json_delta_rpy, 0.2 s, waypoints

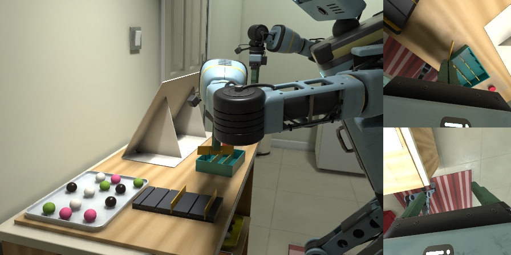R 402 -459 215, -1 -1 -100, 0 -100 1, 110. L 442 145 110, 5 1 -100, 48 -88 1, 1. Base. Camera 261 1066 423, 26 -93 -27, -96 -27 2

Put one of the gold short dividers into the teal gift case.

{"right": {"position": {"x": -0.1, "y": -0.1, "z": 0.2}}, "left": {"position": {"x": -1.6, "y": -54.2, "z": 0.1}, "rotation": {"roll": 0.1, "pitch": -0.8, "yaw": -14.7}, "grip": 0.00}}
